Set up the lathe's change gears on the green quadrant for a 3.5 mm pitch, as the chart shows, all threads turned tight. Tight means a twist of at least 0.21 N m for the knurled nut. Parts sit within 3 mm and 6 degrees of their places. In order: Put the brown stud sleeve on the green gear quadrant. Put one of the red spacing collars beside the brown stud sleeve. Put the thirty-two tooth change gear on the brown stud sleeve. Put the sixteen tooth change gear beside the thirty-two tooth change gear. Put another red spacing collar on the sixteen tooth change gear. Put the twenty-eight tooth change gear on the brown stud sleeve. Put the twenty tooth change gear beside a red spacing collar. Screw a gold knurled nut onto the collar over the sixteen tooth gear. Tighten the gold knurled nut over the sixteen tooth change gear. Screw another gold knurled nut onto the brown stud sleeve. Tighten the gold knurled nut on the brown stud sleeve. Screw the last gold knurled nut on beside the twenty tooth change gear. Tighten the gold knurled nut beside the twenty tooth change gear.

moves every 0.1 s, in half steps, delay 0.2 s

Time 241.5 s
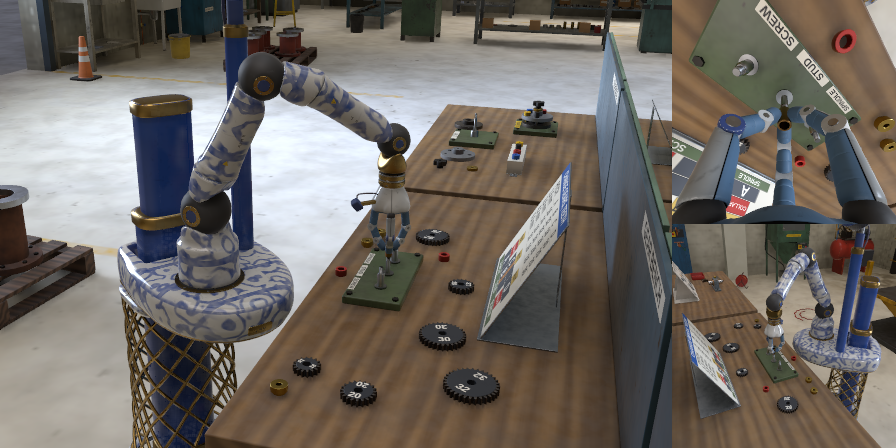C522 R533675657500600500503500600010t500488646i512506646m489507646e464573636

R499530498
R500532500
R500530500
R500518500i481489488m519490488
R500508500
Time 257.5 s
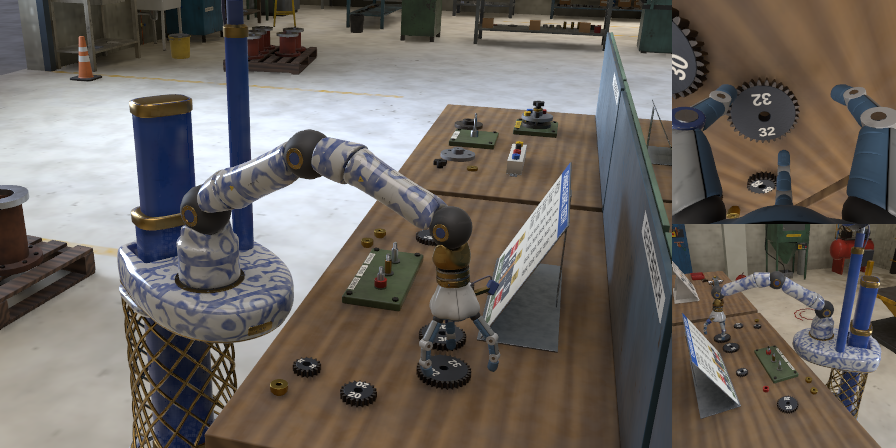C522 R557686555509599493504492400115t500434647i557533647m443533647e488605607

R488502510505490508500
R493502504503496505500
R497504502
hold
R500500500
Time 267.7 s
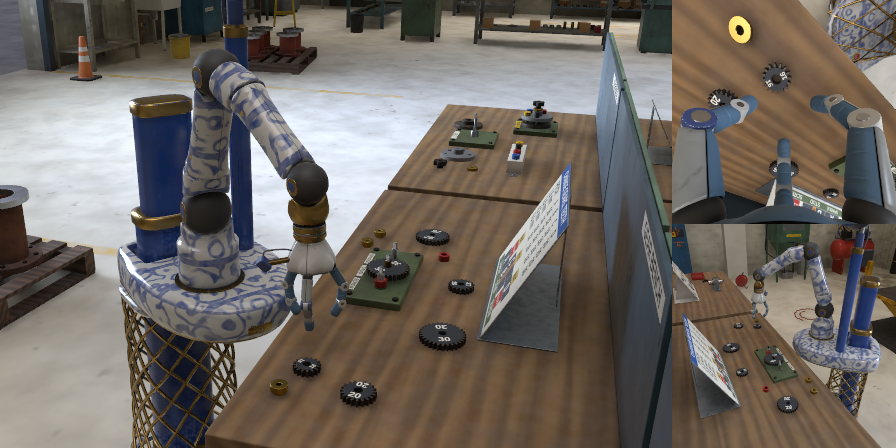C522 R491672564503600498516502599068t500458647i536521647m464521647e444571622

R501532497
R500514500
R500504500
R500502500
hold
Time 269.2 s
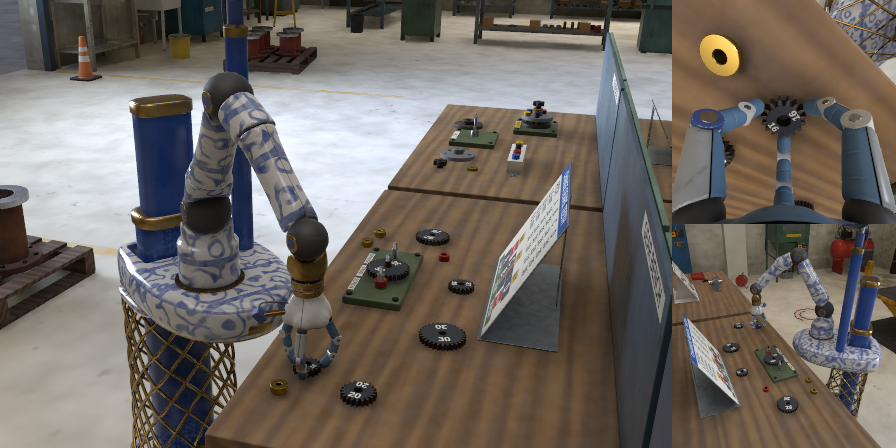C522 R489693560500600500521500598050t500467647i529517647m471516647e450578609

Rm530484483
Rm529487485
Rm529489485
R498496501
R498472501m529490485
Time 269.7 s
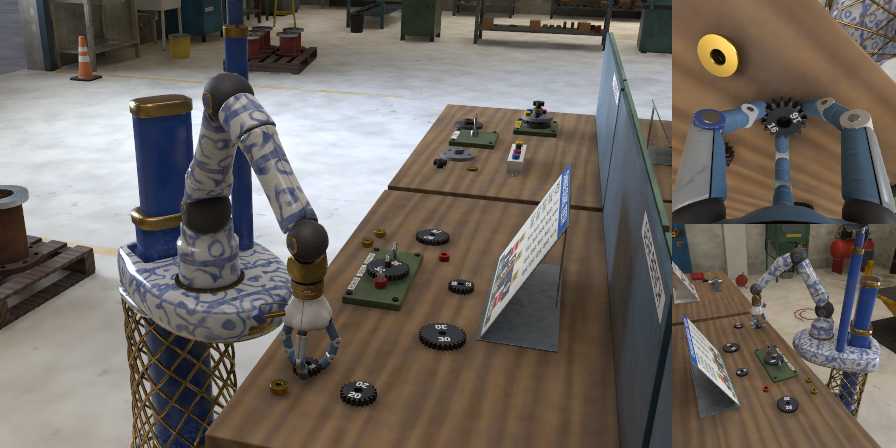C522 R490694560500600500521500598044t500470645i528516646m474512645e450578608

R502442503500498500500
R507414515497492499500
R513400532495486496500
R522408562485482488500m530490486
R533428590473478477500
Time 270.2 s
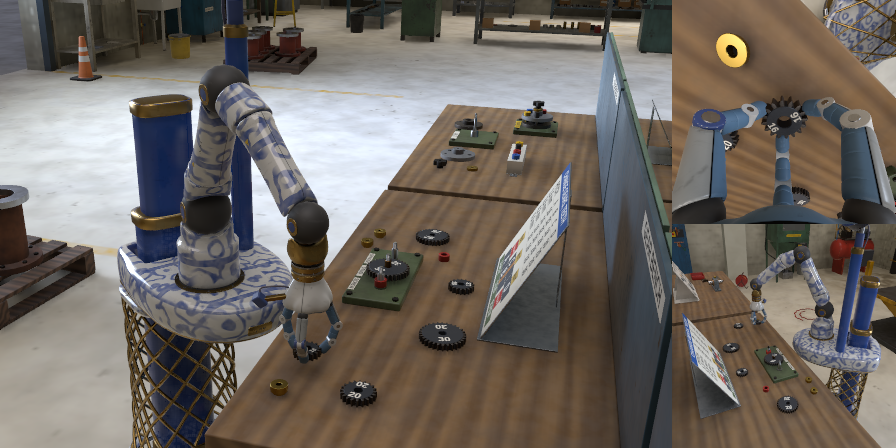C522 R490683561501600499518501598044t500470645i528516646m474512645e447574615

R542454608467476471500i469482483m530491485
R545474616471474469500
R548492617487472480500
R551500617502470496500
R555502617508468505500
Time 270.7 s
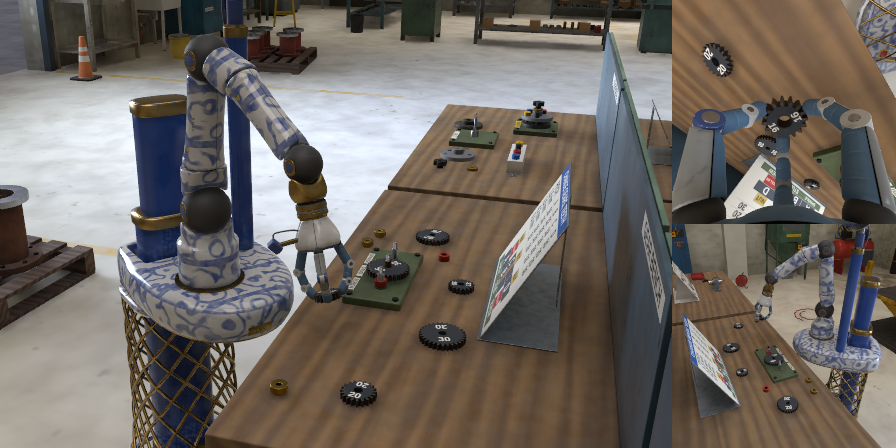C522 R500666585523595478501522598044t500471645i528516646m475513645e434565646

R553500618508468502500t500519492m530491485
R552500619506468498500
R553498618505468497500
R554498619505468492500
R552496619504468491500
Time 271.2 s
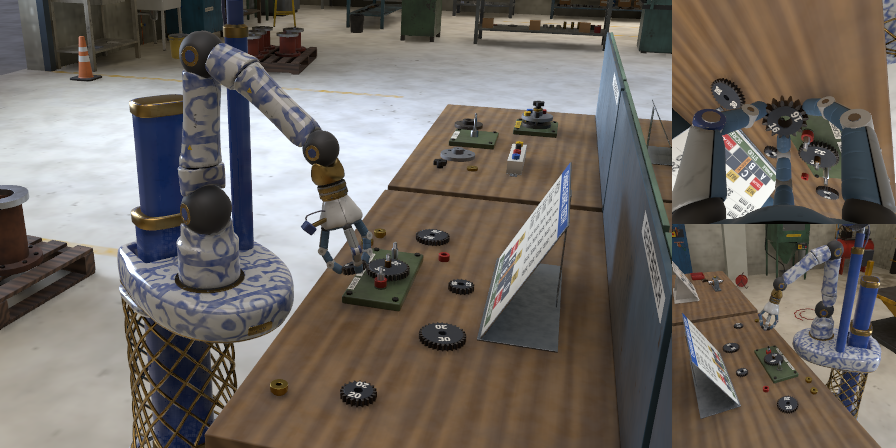C522 R513666616529595488473521594044t500471645i529516646m476514645e431565654

R551498617504470495500
R555500617505472504500
R559508619505472527500
R559512616502476548500
R557516601497482547500t500518493i467483482m529491486
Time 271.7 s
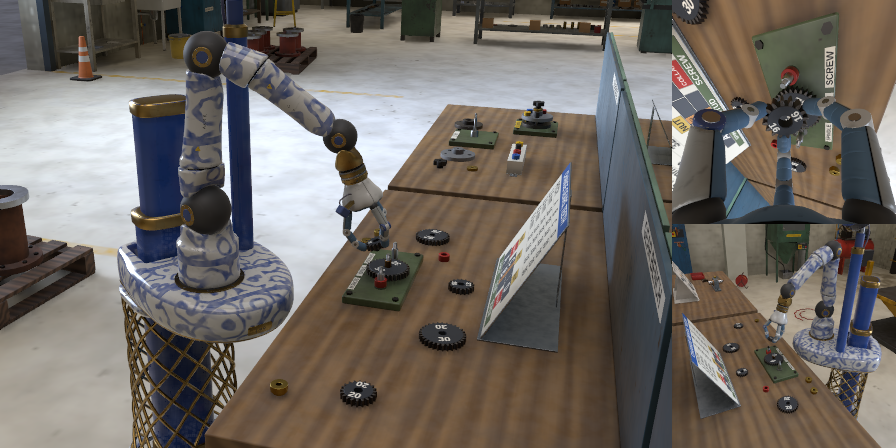C522 R527666649534594498449520584044t500471645i529516646m476514645e436565651

R545518585495486534500
R525522558497490518500
R512526526
R503518505502498499500
R500508500
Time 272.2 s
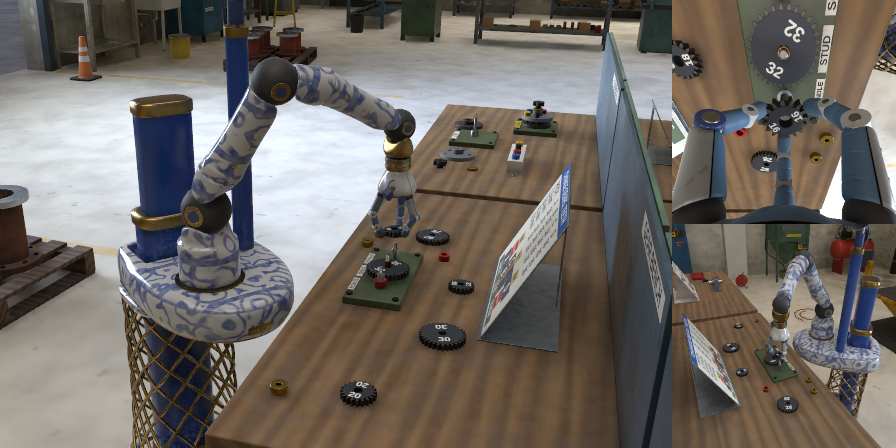C522 R538671674500600499432500574044t500471645i529516646m476514645e471577639

hold
hold
Rt501517494i467484482m529492486
hold
hold
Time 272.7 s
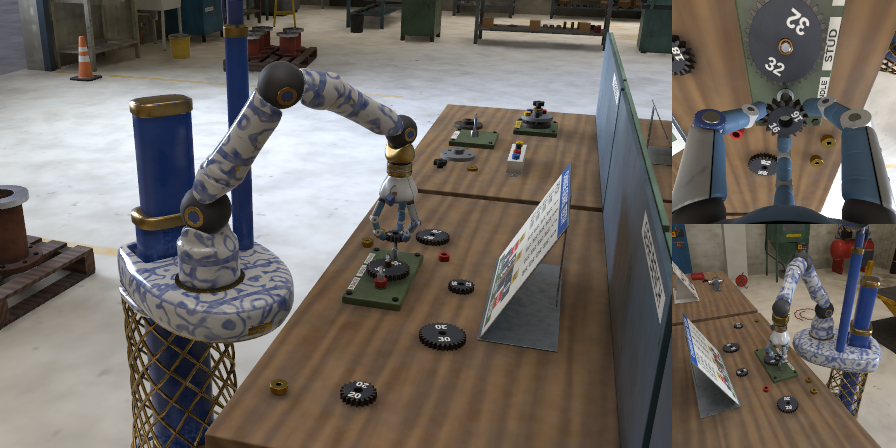C522 R538674675500600500432500573044t500471645i529516646m476514645e473578638

R498504501500502500500
R498510501500504500500
R500518500
R500526500
R500526500
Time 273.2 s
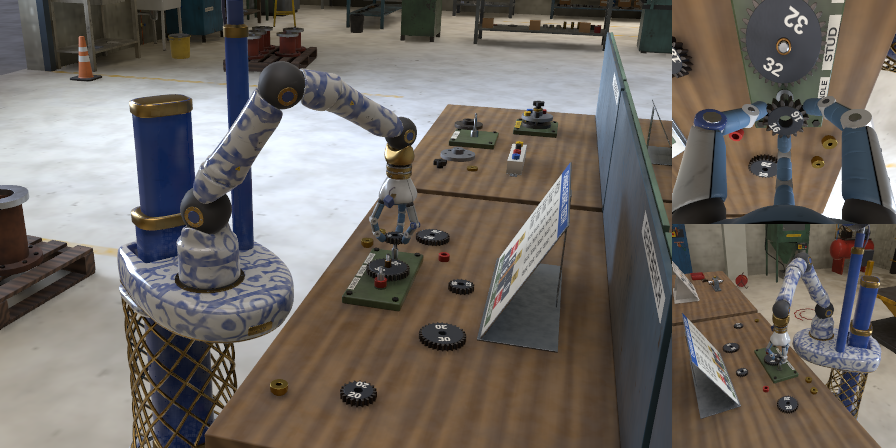C522 R538675675500600500433500574044t500471645i529516646m476514645e473578638

R500522500
R499518498t501516493i466484481m529492486
R499518498
R500520500
R498522501
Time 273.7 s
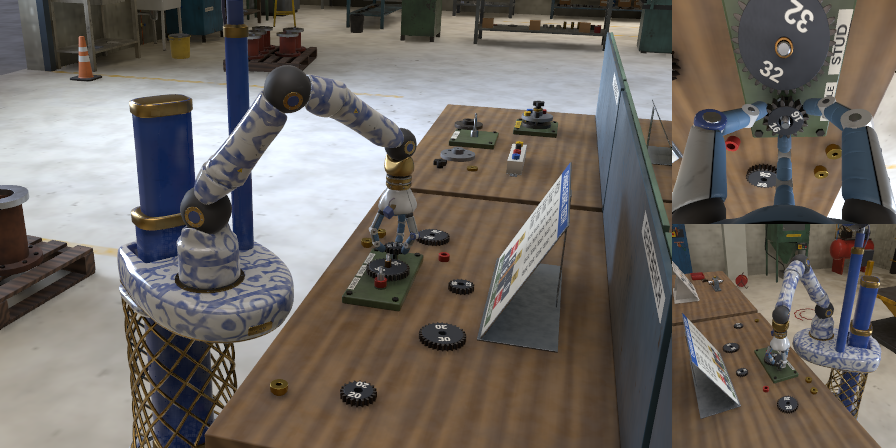C522 R538682675500600500433500574044t500471645i529516646m476515645e476580638

R498520501t501515494
R500514500
R500508500
R500504500t501515494m528493487
hold
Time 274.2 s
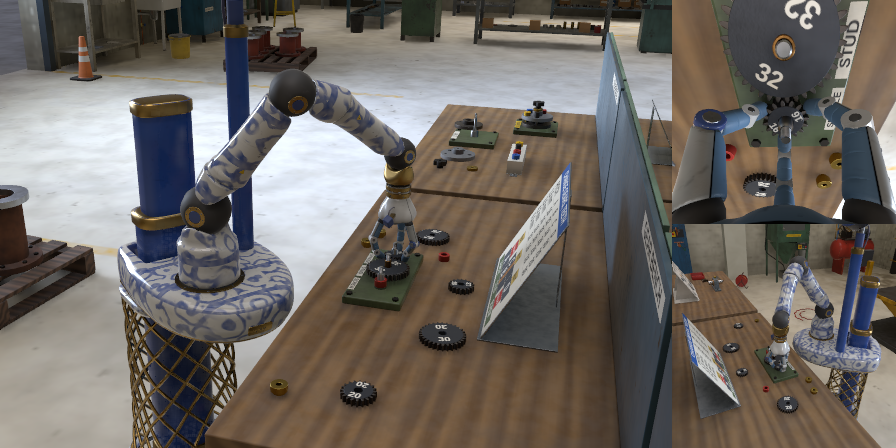C522 R538687675500600500433500574044t500471645i529517646m476515645e479582638

hold
Rt500507498i481491493m514495495
R500500500500498500500t500499500i499500500m501500500
Ri501500500m499500500
R500500500500502500500t500499500i501501500m499501500
Rt500499500i501501500m499501500
Rt500498500i501501500m499501500
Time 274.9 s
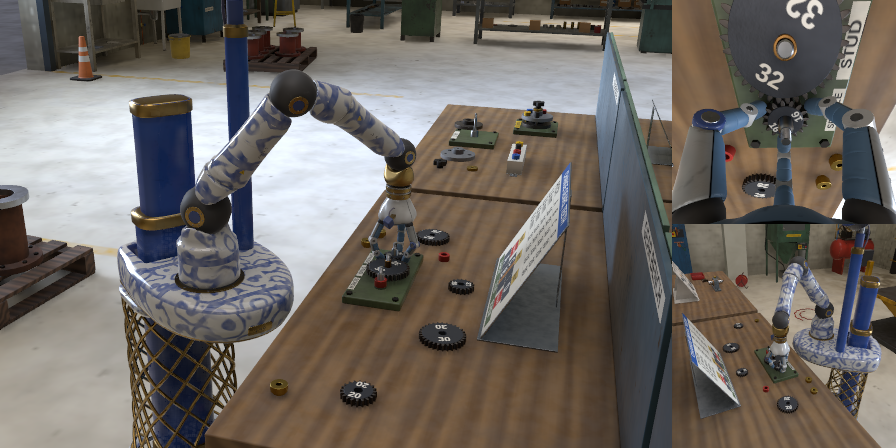C522 R538687675500600500432500574048t500469645i531517646m474515646e479582638

Rt500494500i504502500m494504500
Rt500493501i503502500m493504501
Rt500495501i502501500
R499480498i499500500
R500452500t500500501i499500500m501499500
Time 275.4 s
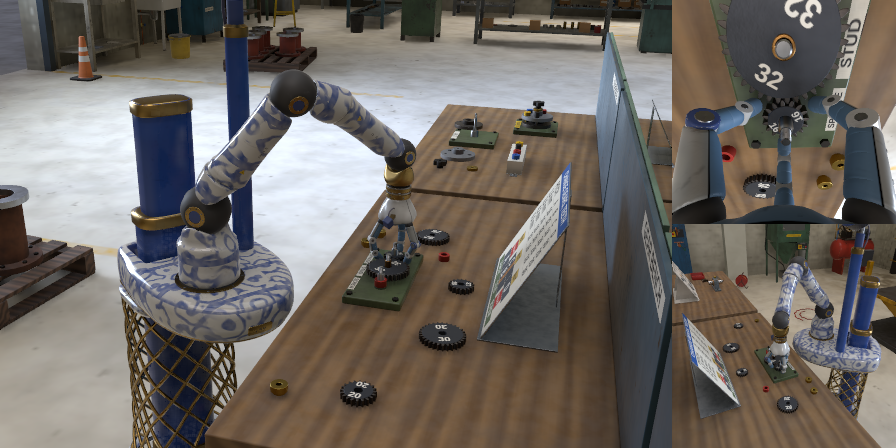C522 R538688675500600500433500575060t500463646i535520646m468519646e479582638

R507424503502498499500t500505500i494497500m504497500
R518408510501498497500i496498500
R551424524503496486500t500506500i496498500m504498500
R588458541506494472500t500505500i496498500m504498500
R611492548504492483500i496498500m504498500
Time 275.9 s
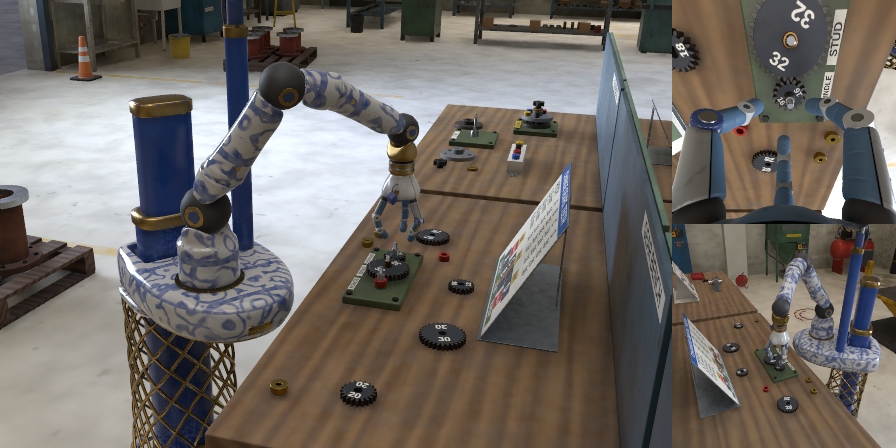C522 R541671676503600501433501574053t500466647i530518646m470517647e474578639

R615514550496492509500i498499500m502499500
R595546542494494520500t500506498i493496498m508496498
R564574530495496515500t500501500i499499500m501500500
R534570516497496507500t500499500
R513556506t500497501
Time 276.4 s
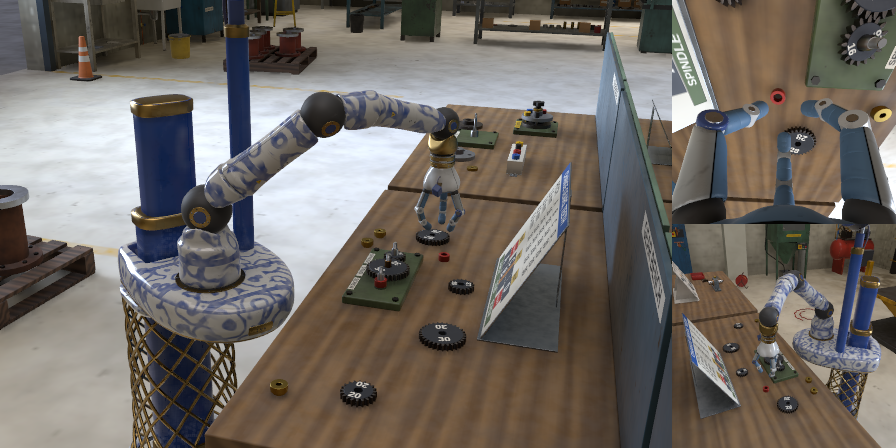C522 R567674688502600501428501569040t500473646i525514646m476514646e494595646

R503534501
R500516500
hold
hold
hold
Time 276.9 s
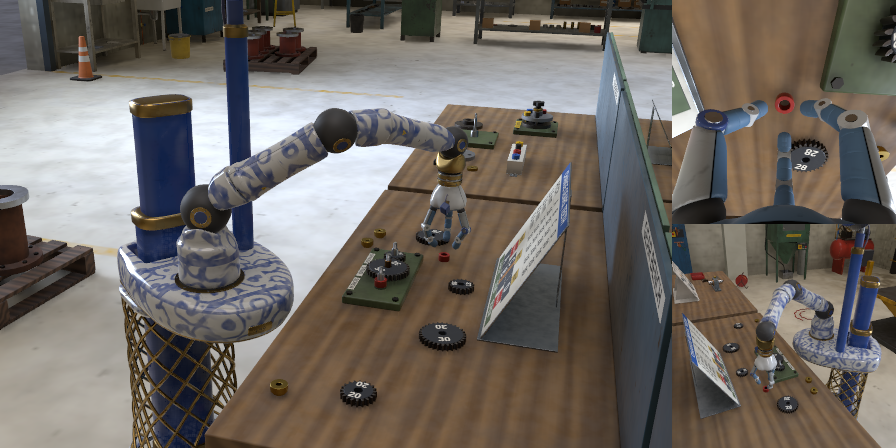C522 R570684689500600500427500568043t500470647i526515646m475515646e501604649

R499520498
R498540497t500504499i495497499m505497499
R499542498t500502500i499499500m501499500
R500532500t500507500i495497500m506496500
R498518501t500510501i491495501m508495501
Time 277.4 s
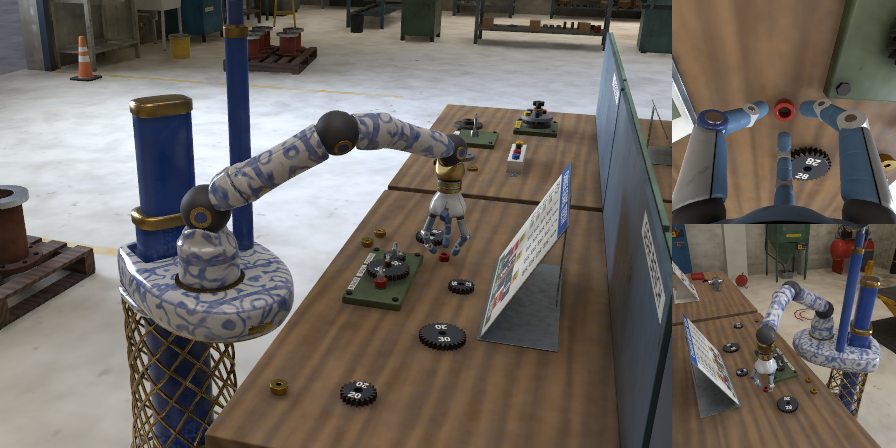C522 R570690689500600500427500568039t500472646i524514646m476514646e502605649

R500510500t500505499i494496498m506496498
R500504500t500501500i499500500m501499500
R500504500t500502499i498499499m502499499
Rt500509497i491495497m509495497
Rt500515494i482490492m517490492
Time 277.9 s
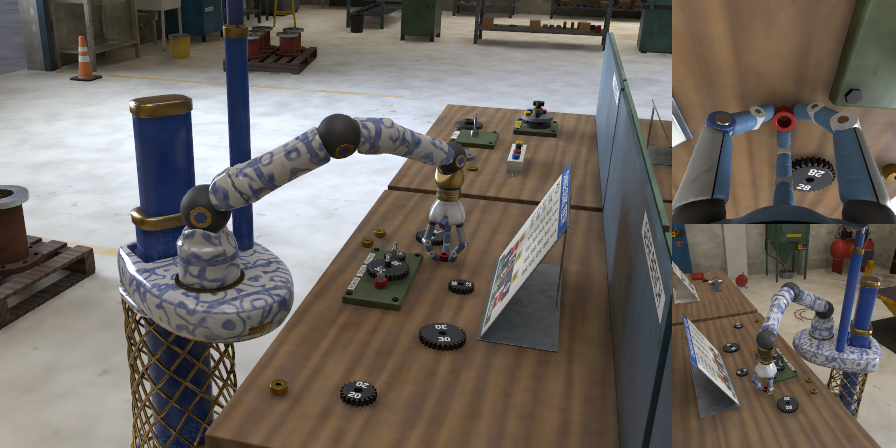C522 R570694689500600500427500569027t500478646i519511646m482510646e503607649

Rt500517493i479488489m520488489
Rt500511495i486491493m514492493
R499496498i487491493m514493493
R499476498
R497448499500502500500
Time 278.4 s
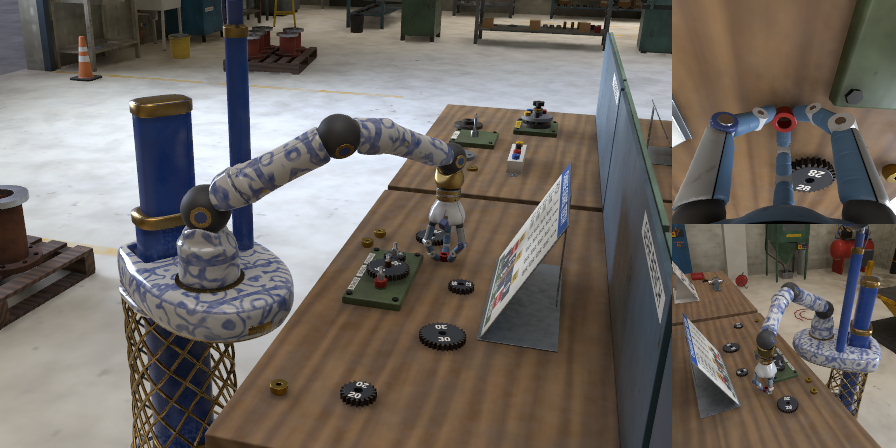C522 R570694689500600500427500568022t500481646i516510646m483509646e503607649

R491420496500508500500
R479404492502514496500
R454410480505518485500t500512495i485490492m516492492
R426428466507522477500t500514493i483489490m518491490
R402458458506524487500t500516493i482488489m520490489
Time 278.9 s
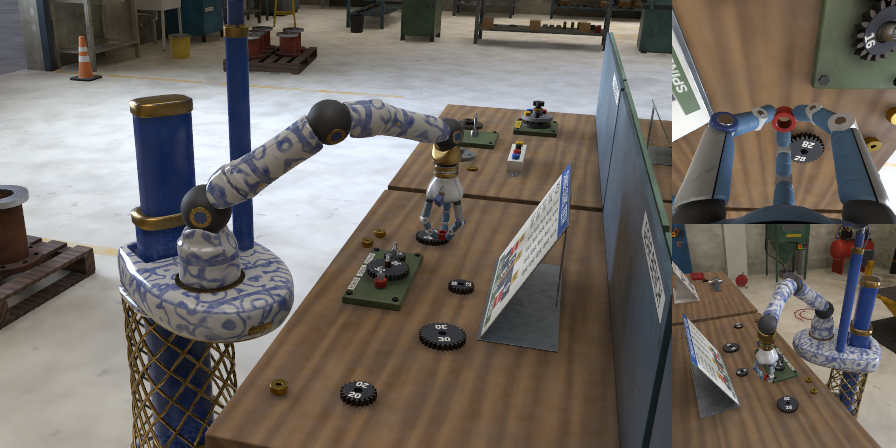C522 R567676688503600501432501574022t500481646i516510646m483509646e497599648

R396486455502524503500
R407502457499520517500
R421510465496516524500
R451520479496510519500
R480526491
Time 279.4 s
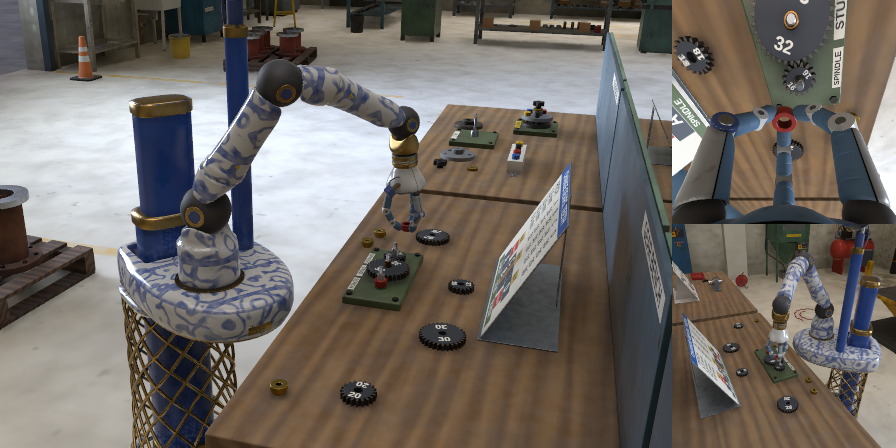C522 R542669677506600502448502586022t500482646i516510646m484509646e472577640

R493520497499502503500t500513494i484489491m517491491
R499510498t500510495i487491493m514493493
hold
hold
Rt500511495
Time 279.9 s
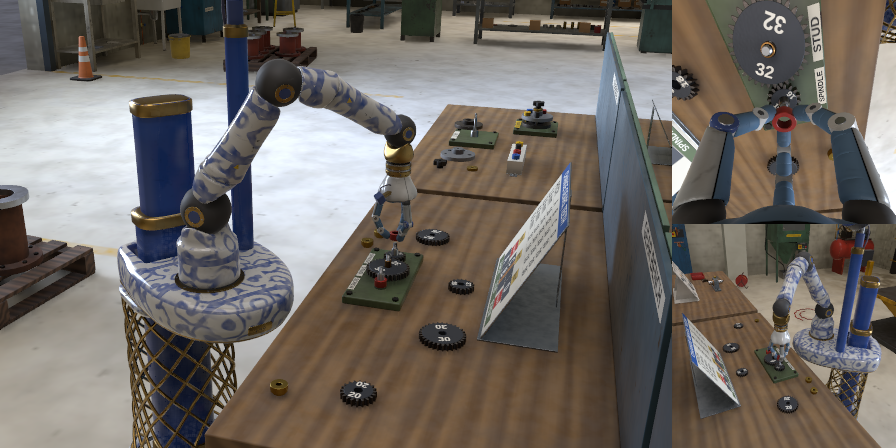C522 R538674675500600500452500588022t500481646i517510646m484509646e472577640

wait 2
R500504500
R499510498
R499520498
R500526500
R498526501
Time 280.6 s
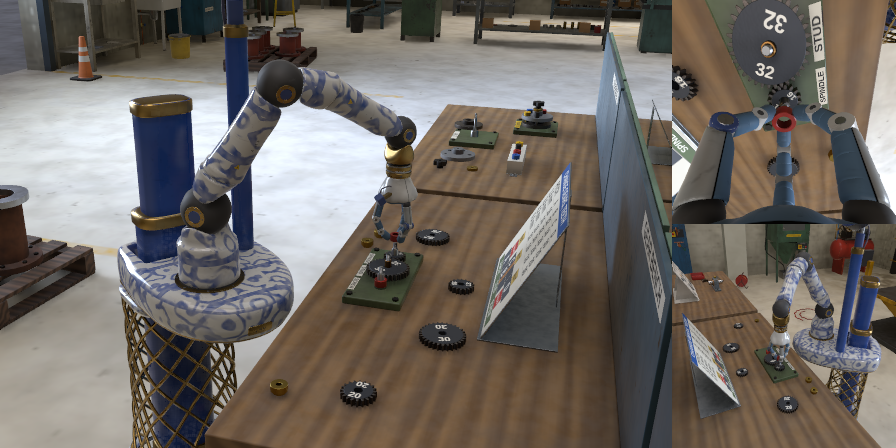C522 R538675674500600500452500588022t500481646i517510646m484509646e473577640

R498522501
R499522498
R502520499
R500514500
R500506500
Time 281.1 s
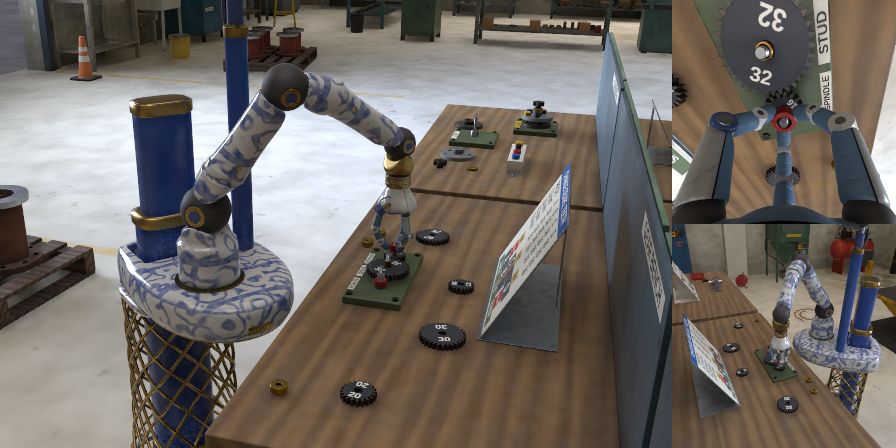C522 R538682675500600500452500587022t500481646i517510646m484509646e475579639

hold
R500500500
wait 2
R500500500500498500500t500506498i493495497m507497497
Rt500499500i499500500m501500500
Ri501500500m499500500
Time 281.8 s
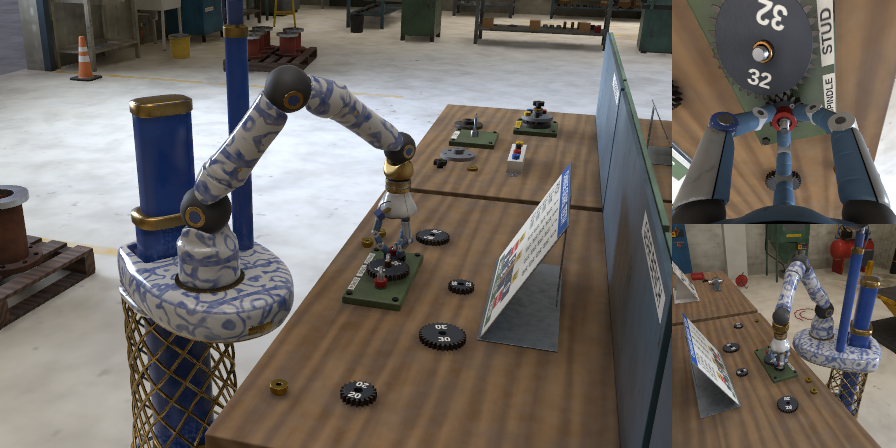C522 R538684675500600500452500588022t500481646i517510646m484509646e476580639

Rt500498500i501501500m499501500
Rt500498500i502501500m498501500
Rt500498500i502501500m498501500
Rt500495500i505503500m495503500
Ri504502500
hold
Ri501500500
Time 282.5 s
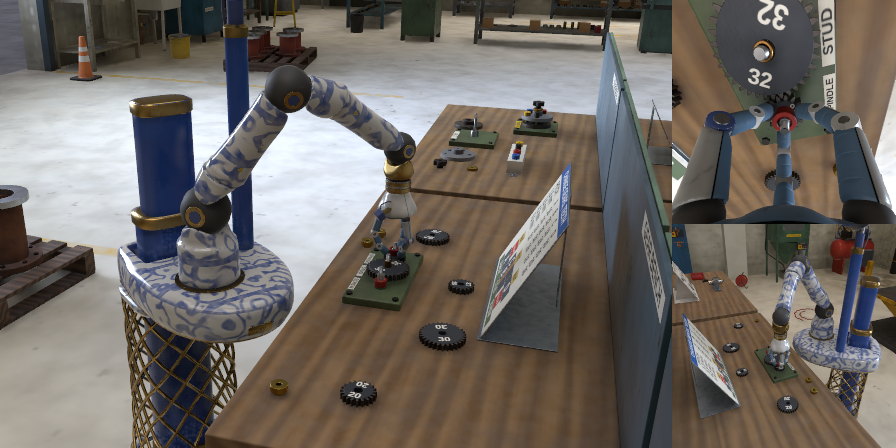C522 R538684675500600500451500587031t500476647i520512646m480511646e477580639

R500480500t500494500i505502500m495503500
R500452500t500489500i509505500m490506500
R508430516501500494500t500485500i514508500m486508500
R525422543505500485500t500483500i516509500m484509500
R542432573510498467500t500482500i516510500m484510500
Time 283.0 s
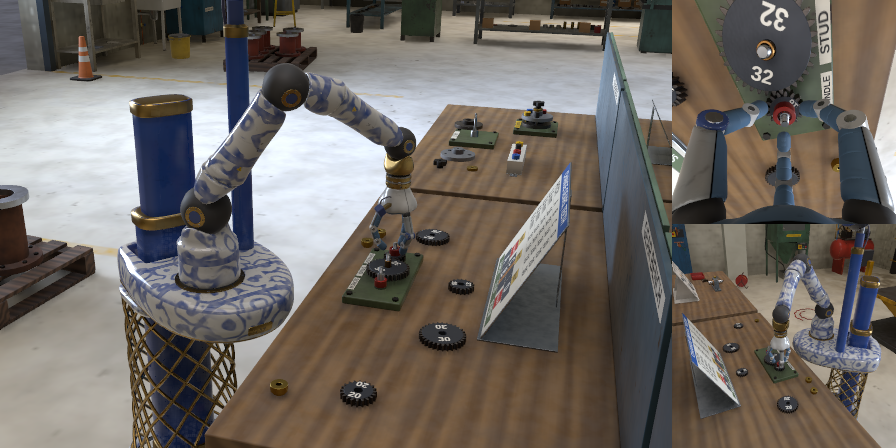C522 R538679675500600500451500587046t500468647i527515646m473515646e474578639

R554450593519498448500t500482500i516510500m484510500
R563472607518496458500
R568492611510496486500
R568512604499496513500i503501500
R556526585488496529500
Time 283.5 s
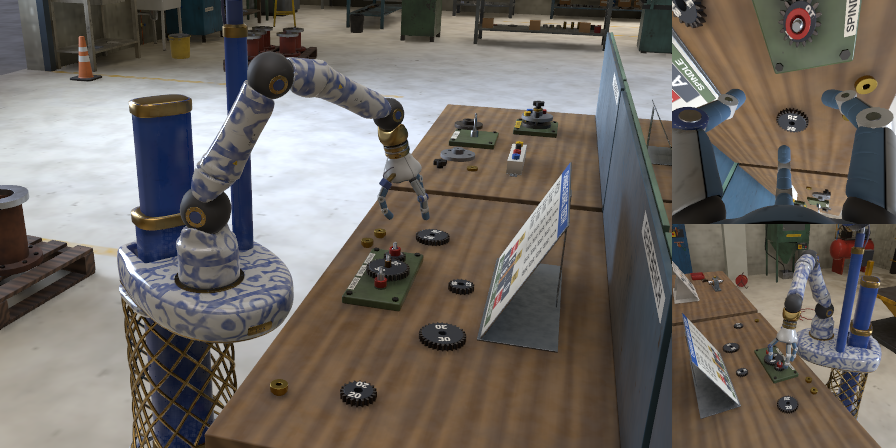C522 R550663695529595511450505587099t500442647i549529647m451529647e469575645

R546532573483498537500
R540552562485498533500
R532574553490498521500
R520576535495498510500
R510558515
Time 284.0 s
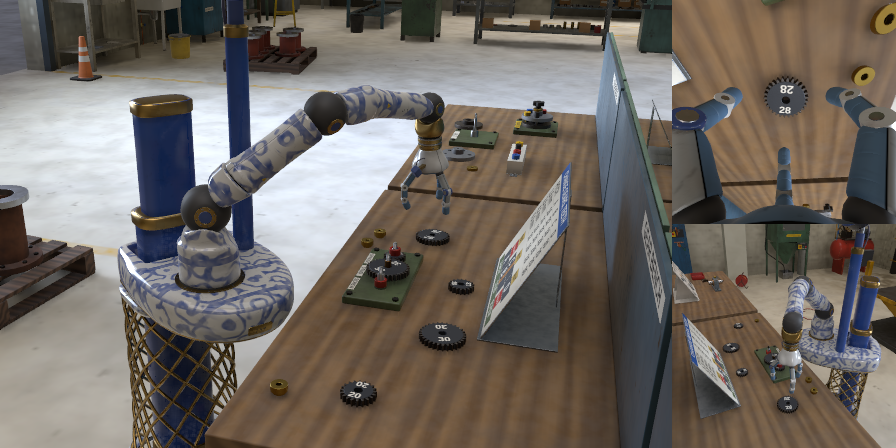C522 R564671717504600503447500585104t500440647i552530647m449530646e497601664

R504536502
R500518500
hold
R500500500
hold
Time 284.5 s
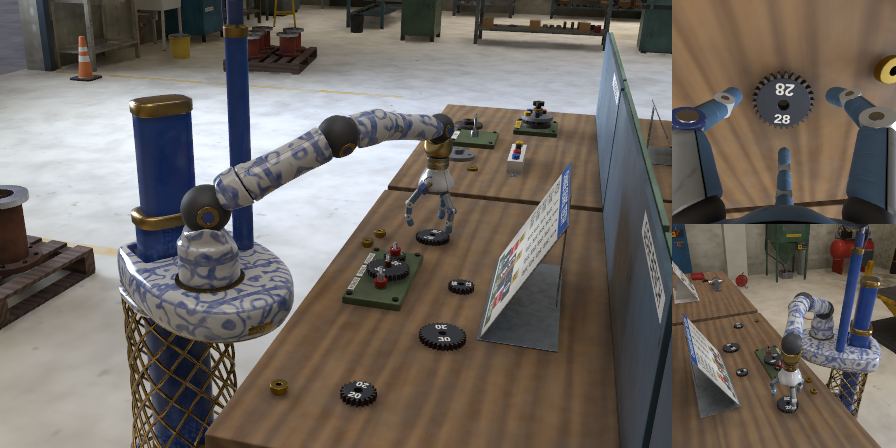C522 R566684721499600500447500585104t500440647i552530647m449530646e502613672

hold
R499518498t500502500i498499500m502499500
R500536496t500506500i495497500m506496501
R501540497t500504500i499499500m502498500
R499532498t500507500i495497500m506496500
R500518500t500509500i492495500m509495500
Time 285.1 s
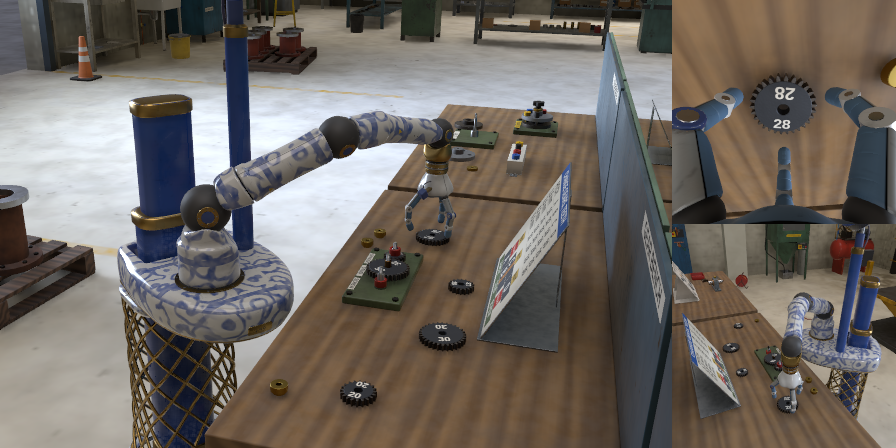C522 R566688721500600500447500585100t500442647i550529647m450529647e503614671

R500508500i490495500m509495500
R498504501t500494500i496498500m504498500
R498504501t500503500i490494499m510494499
R500504500t500516498i478487496m522487495
Rt500528495i466480489m534480488
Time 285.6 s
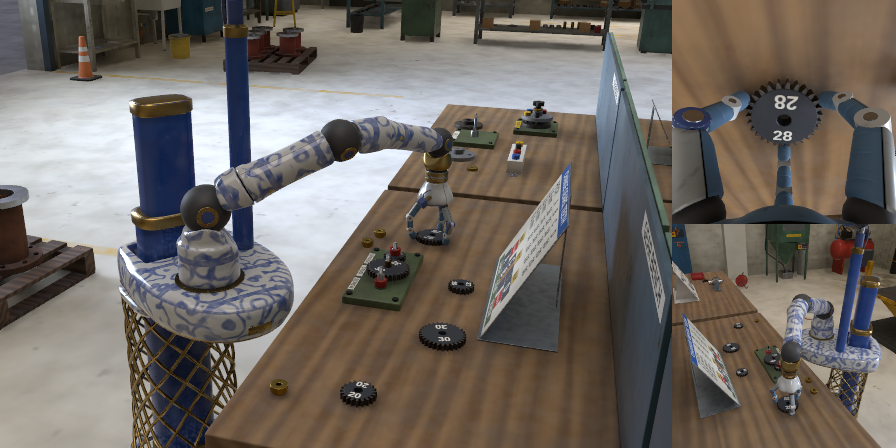C522 R566693721500600500447500585086t500448647i544526647m457525647e504615671

hold
hold
R499470498
R497438495499502498500m532482489
R489404483502508496500m531486490
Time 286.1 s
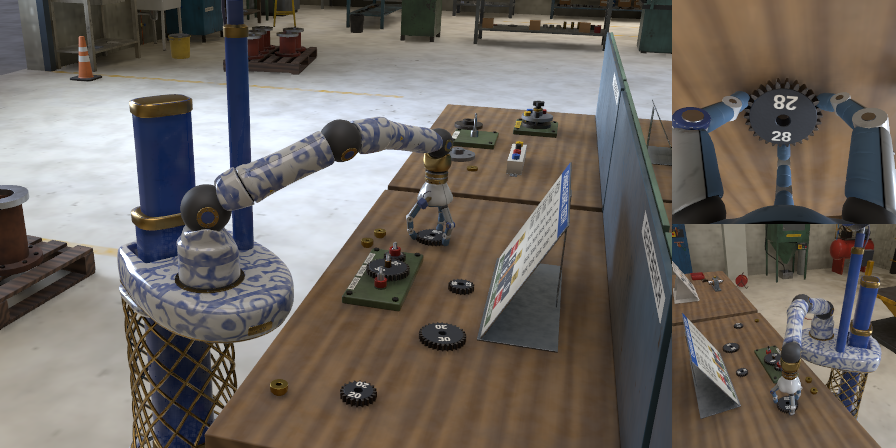C522 R566693721499600500447500585080t500449647i541525646m460521646e504616671

R481388467505512492500
R471400447509512480500
R460424433516512469500
R451444415519512462500i468479489m532487489
R441458400520514454500
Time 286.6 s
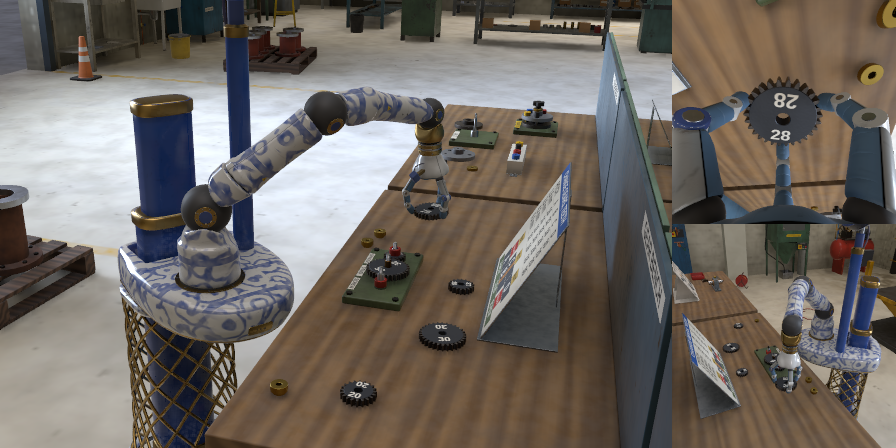C522 R562670713511599505454501589079t500449647i542525646m461521646e495598662

R431476387516518462500
R427490381506520487500
R435504383494520516500
R442516385486518545500
R444520393485516559500
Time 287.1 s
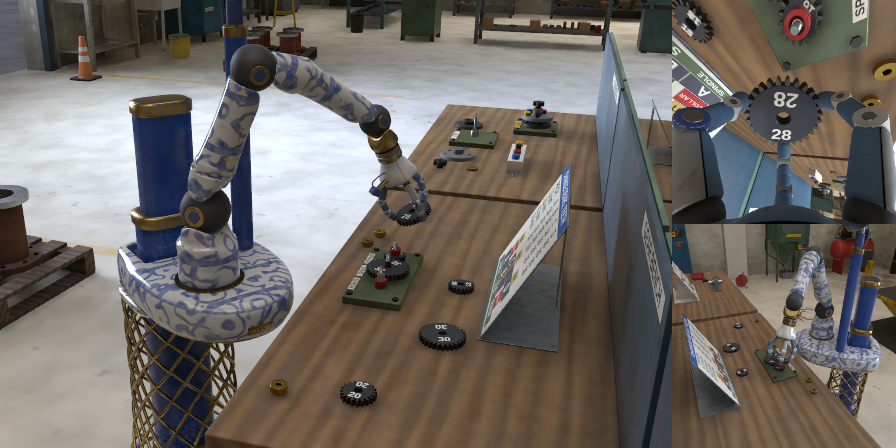C522 R547663684539591512469501595079t500449647i543524647m462522646e459570645

R450518402489512554500
R460520421493508538500i466481489m530487490
R476526454496506519500
R489524483
R498514497
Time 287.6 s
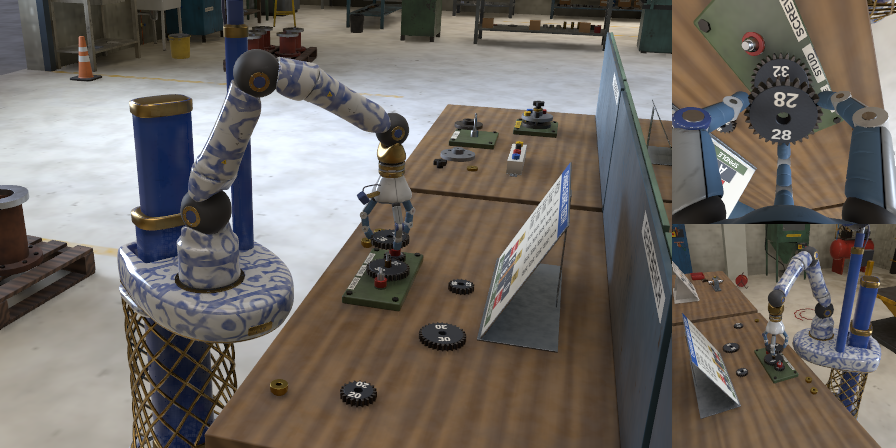C522 R533670659502600501480500598079t500449647i543524647m462522646e461572638

R498504501
hold
R500496500
hold
hold
R501500502
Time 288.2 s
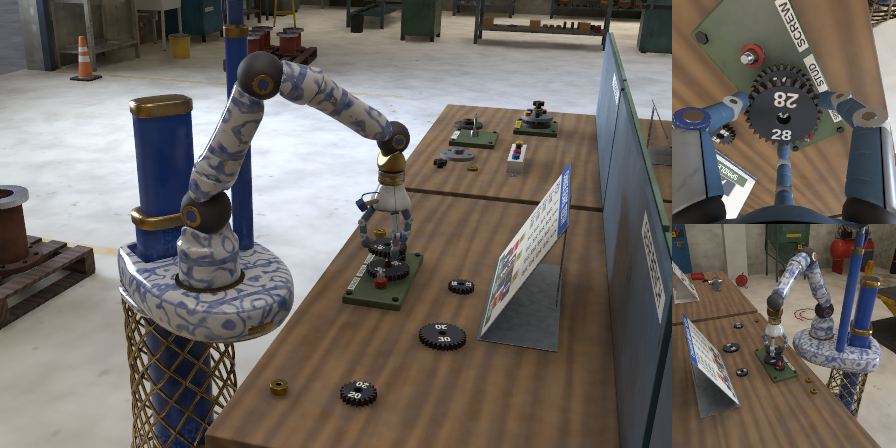C522 R533673658500600500481500598079t500450647i543524647m462522646e463573637

R504504502
R506504501m531488490
R503504501
R500512500
R497522499
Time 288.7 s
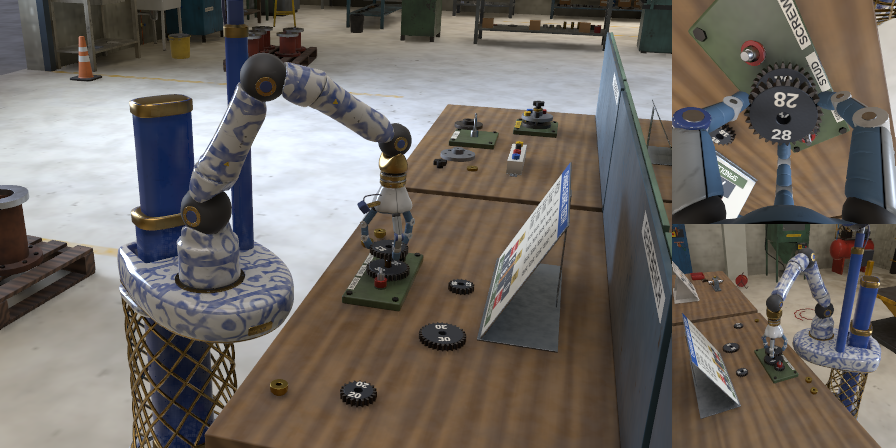C522 R534675658500600500481500598079t500450647i543524647m462522646e464574637

R499522498
R500518500
R498516501
R498516501
R500510500
